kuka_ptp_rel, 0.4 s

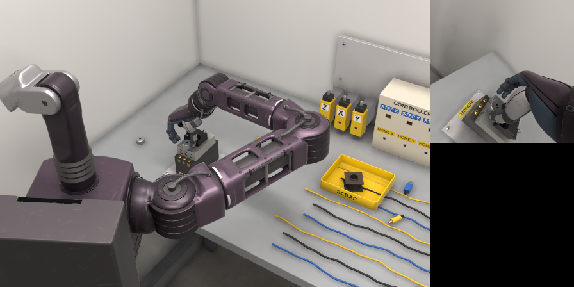R joints 96 57 -95 114 99 -53 -10, 456 -111 109, 0 0 -100, 42 91 0, 36, tips 13 11 105, 20 59 105, 5 59 106, -8 33 54, -18 33 48. Torso joints 610. Base. Camera -685 -350 1042, 77 11 -63, 10 -99 -4

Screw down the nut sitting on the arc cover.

PTP_REL {A1 -0.19, A2 8.18, A3 0.77, A4 7.73, A5 0.05, A6 -1.03, A7 -0.51}
GRIP(23.3)
SET_thumb({thumb_x 1.2, thumb_y 3.0, thumb_z -0.6})
SET_little({little_x 0.9, little_y 0.0, little_z 1.2})
SET_base({forward 0.0, left -0.1, turn_left 0.01})
